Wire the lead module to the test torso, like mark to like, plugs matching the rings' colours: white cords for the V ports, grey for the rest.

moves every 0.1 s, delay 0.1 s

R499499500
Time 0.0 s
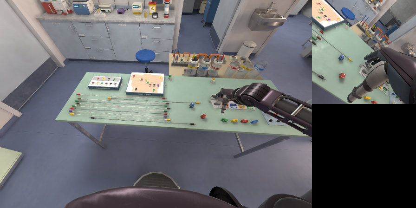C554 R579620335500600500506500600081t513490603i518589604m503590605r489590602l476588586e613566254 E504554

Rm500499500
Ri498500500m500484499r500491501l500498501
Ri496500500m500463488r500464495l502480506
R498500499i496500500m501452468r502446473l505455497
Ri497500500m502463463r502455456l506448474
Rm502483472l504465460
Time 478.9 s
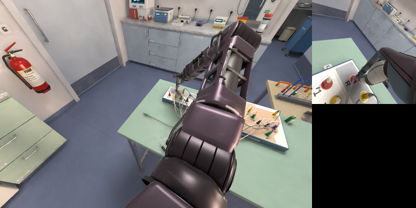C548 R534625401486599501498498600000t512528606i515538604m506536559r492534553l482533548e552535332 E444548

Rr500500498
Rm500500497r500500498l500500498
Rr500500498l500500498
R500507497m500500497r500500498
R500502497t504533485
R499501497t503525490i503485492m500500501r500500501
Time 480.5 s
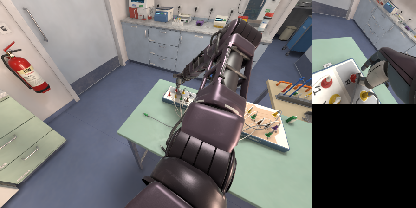C548 R535624399486599500498500600009t513524605i513555606m505536562r492534555l482533550e551533330 E444548

hold
hold
hold
hold
R499499499
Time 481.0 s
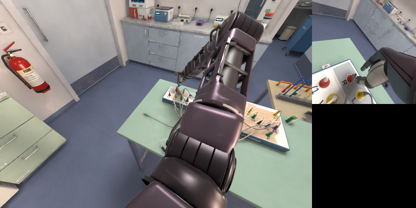C548 R536621399486599500498500600007t513525604i513554606m505536562r492534555l482533550e549530330 E444548

R498499500 B500500499
R495500501500499500500 B500502497
R492500503500498500500 B499503493
R488499505500498500500 B499505490
R484499507501497500500 B499506487
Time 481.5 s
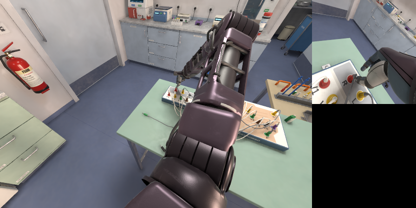C548 R534622400486599499497500600007t513525604i513554606m505536562r492534555l482533550e547530331 E444548

R481500508501496500500 B498508484
R479499509500496500500 B498509482
R478499510500496500500 B498510480
R475499510500496500500 B498510479
R474500511500496500500 B498510478
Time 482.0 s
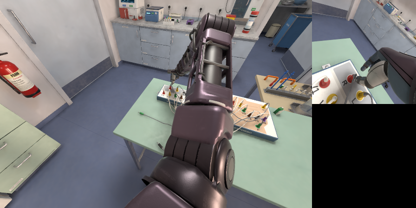C548 R524621406487599499490500599007t513525604i513554606m505536562r492534555l482533550e535531336 E444548

R475500510500496500500 B498510479
R476500509500496500500 B498510479
R477499508501496501500 B498509480
R479499507501496501500 B498508482
R482499506500497500500 B499507485
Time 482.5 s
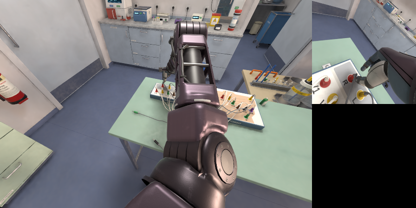C548 R511622411486599498482500598007t513525604i513554606m505536562r492534555l482533550e522535339 E444548

R485499505500498500500 B499506488
R488499503500498500500 B499505490
R492499502 B499503493
hold
hold
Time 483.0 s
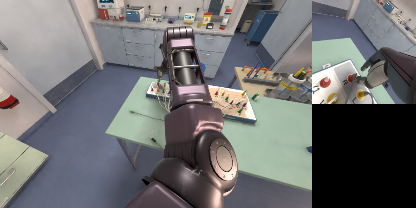C548 R504621414487599497478500598007t513525604i513554606m505536562r492534555l482533550e515538340 E444548

R500487498500499500500
R500474494501497499500
R503472481502493498500
R507479466504487497500
R509489456506480495500
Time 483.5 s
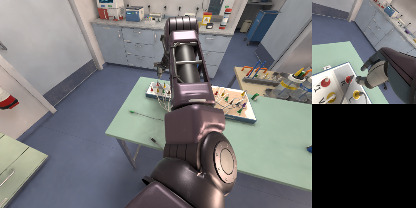C548 R504614411488599498473499596007t513525604i513554606m505536562r492534555l482533550e518530337 E444548

R507497452507473494500
R503502449508468493500
R499504448510466493500
R497504448511466494500
R496505449511466495500
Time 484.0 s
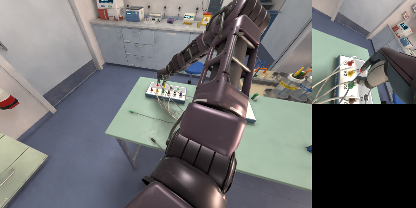C548 R507611387497600510430491571007t513525604i513554606m505536562r492534555l482533550e549523326 E444548

R496506450512466496500
R496507450513466496500
R496507449513466497500
R496508449513466498500
R496510450514467499500
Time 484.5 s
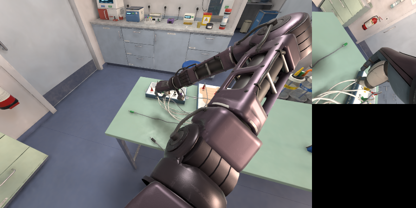C548 R504614361492595530402487514007t513525604i513554606m505536562r492534555l482533550e568529316 E444548

R496512452514467500500
R495515453514467501500
R494518454514467502500
R494520455514467503500
R494522457514468504500
